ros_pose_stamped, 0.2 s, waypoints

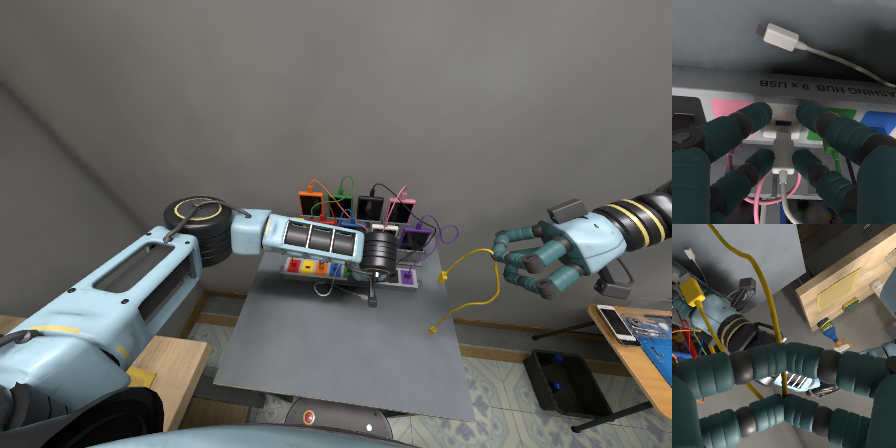R 332 -201 328, -16 78 -60, -84 21 50, 0, tips 19 -3 107, 19 5 108, -19 5 108, -19 -5 108. L 451 -32 70, 34 4 -94, -11 99 0, 14, tips 19 15 132, 19 -15 131, -19 -14 132, -19 13 132. Base. Camera 132 8 624, 66 9 -75, 13 -99 0
right_pose: {position: {x: 0.3317, y: -0.2014, z: 0.3281}, orientation: {x: -0.468, y: 0.763, z: 0.419, w: 0.153}}
right_gripper: {position: 0.0000}
right_thumb: {thumb_x: 0.0186, thumb_y: -0.0034, thumb_z: 0.1069}
right_index: {index_x: 0.0186, index_y: 0.0051, index_z: 0.1077}
right_middle: {middle_x: -0.0186, middle_y: 0.0050, middle_z: 0.1082}
right_ring: {ring_x: -0.0186, ring_y: -0.0054, ring_z: 0.1084}
left_pose: {position: {x: 0.4511, y: -0.0320, z: 0.0698}, orientation: {x: -0.052, y: 0.983, z: 0.010, w: 0.174}}
left_gripper: {position: 0.0143}
left_thumb: {thumb_x: 0.0190, thumb_y: 0.0152, thumb_z: 0.1315}
left_index: {index_x: 0.0186, index_y: -0.0153, index_z: 0.1308}
left_middle: {middle_x: -0.0186, middle_y: -0.0135, middle_z: 0.1320}
left_ring: {ring_x: -0.0186, ring_y: 0.0133, ring_z: 0.1318}
base: {forward: 0.0000, left: 0.0000, turn_left: 0.000}

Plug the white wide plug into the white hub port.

right_pose: {position: {x: 0.3318, y: -0.2016, z: 0.3281}, orientation: {x: -0.468, y: 0.763, z: 0.419, w: 0.153}}
right_thumb: {thumb_x: 0.0186, thumb_y: 0.0124, thumb_z: 0.0902}
right_index: {index_x: 0.0186, index_y: -0.0179, index_z: 0.0786}
right_middle: {middle_x: -0.0186, middle_y: -0.0184, middle_z: 0.0784}
right_ring: {ring_x: -0.0186, ring_y: 0.0183, ring_z: 0.0784}
left_pose: {position: {x: 0.4508, y: -0.0321, z: 0.0697}, orientation: {x: -0.053, y: 0.983, z: 0.009, w: 0.174}}
left_index: {index_x: 0.0186, index_y: -0.0153, index_z: 0.1309}
left_middle: {middle_x: -0.0186, middle_y: 0.0031, middle_z: 0.1246}
left_ring: {ring_x: -0.0186, ring_y: -0.0032, ring_z: 0.1244}
